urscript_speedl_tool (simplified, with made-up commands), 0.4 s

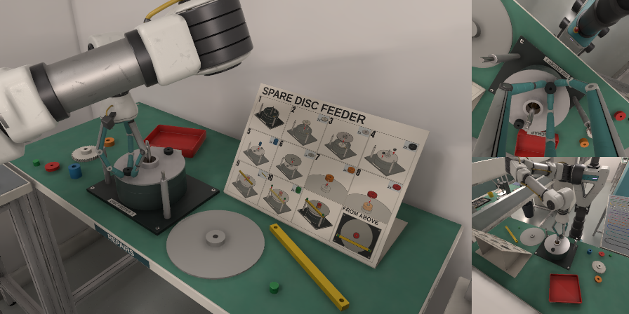R -259 527 820, 0 100 0, -86 0 51, 20, tips 0 -16 199, 15 7 199, -14 8 199. Base. Camera 627, 0 51 86, 100 0 0

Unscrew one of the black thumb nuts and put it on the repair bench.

speedl(in_tool([0.001, -0.001, -0.001, 0.00, 0.01, -1.95]), a=5)
rq_move(248)
set_thumb([0.000, 0.000, 0.000])
set_index([-0.002, -0.002, -0.002])
set_middle([0.003, 0.000, 0.000])
set_base([0.000, 0.000, 0.000])
